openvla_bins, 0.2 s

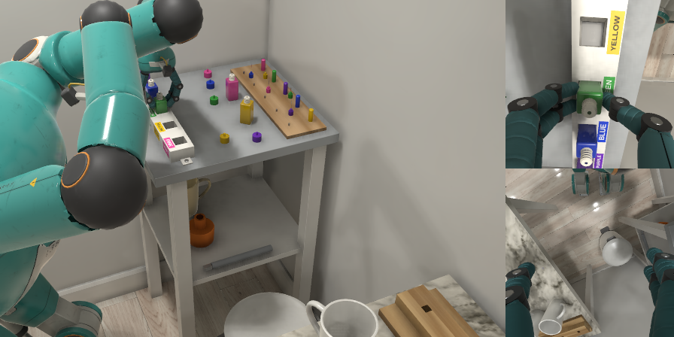R -213 -16 1018, -2 80 60, 0 -60 80, 126, tips 0 -75 146, 12 74 147, -12 74 147. L -229 -167 1517, -2 80 60, -91 23 -34, 23, tips 0 20 145, 12 -20 146, -12 -20 146. Base. Camera 847, 2 -80 -60

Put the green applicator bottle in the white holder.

128 128 128 128 128 128 255 128 128 128 128 128 128 128 128 128 128 128 128 128 128 128 57 128 140 131 128 118 130 128 118 130 128 128 128
